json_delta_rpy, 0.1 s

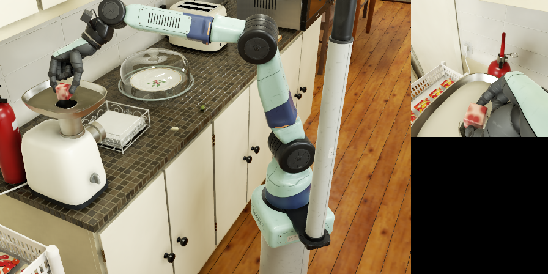R 118 621 332, -51 27 -82, 47 88 0, 17, tips 15 24 124, 15 68 125, 6 45 64, -10 42 58, -22 41 52. Camera -1044 551 894, 81 -21 -55, -27 -96 -3

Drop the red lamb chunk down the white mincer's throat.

{"arm": {"position": {"x": 0.4, "y": -0.3, "z": -5.0}, "grip": 0.02}}
